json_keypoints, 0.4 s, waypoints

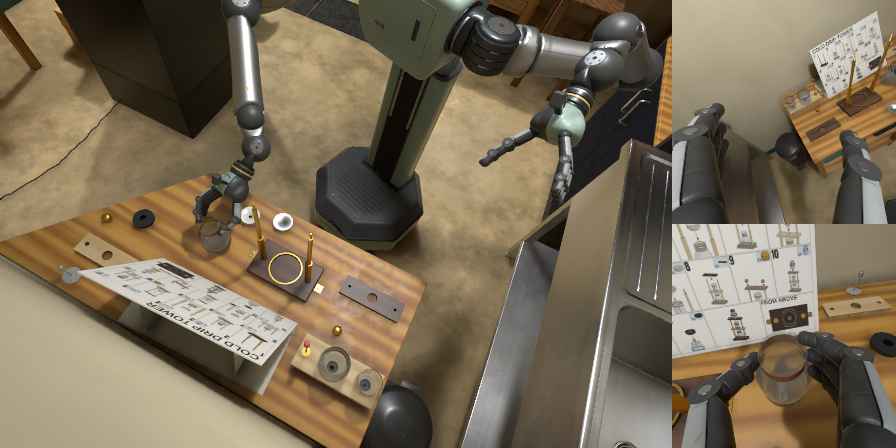R 795 1 109, 86 19 -47, 21 -98 0, 48, tips 0 -35 144, 23 24 145, 0 31 147, -23 35 146. L 370 498 470, 87 11 -48, -10 -91 -39, 126, tips 0 76 145, 23 -74 147, 0 -74 147, -23 -74 147. Base. Camera 949 507 1039, -38 -27 -89, -71 70 9
{"right": {"points": [691.3, -21.6, 165.3, 787.7, 34.2, 109.1, 802.1, -32.3, 109.0], "thumb": [0.0, -34.8, 144.5], "index": [23.0, 23.8, 145.1], "middle": [0.0, 31.0, 146.8], "ring": [-23.0, 34.7, 146.5]}, "left": {"points": [265.3, 483.9, 527.2, 362.6, 430.8, 440.9, 376.8, 564.3, 498.3], "thumb": [0.0, 75.8, 144.9], "index": [23.0, -74.1, 146.5], "middle": [0.0, -74.1, 146.5], "ring": [-23.0, -74.1, 146.5]}, "base": [0.0, 0.0, 0.000]}

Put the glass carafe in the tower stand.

{"right": {"points": [643.6, 5.7, 194.6, 741.5, 54.4, 138.4, 752.8, 2.1, 138.2], "thumb": [0.0, -18.9, 140.9], "index": [23.0, 22.0, 145.1], "middle": [0.0, 19.6, 144.4], "ring": [-23.0, 24.8, 144.7]}, "left": {"points": [264.8, 484.0, 527.2, 362.2, 430.9, 441.0, 376.3, 564.5, 498.6]}}
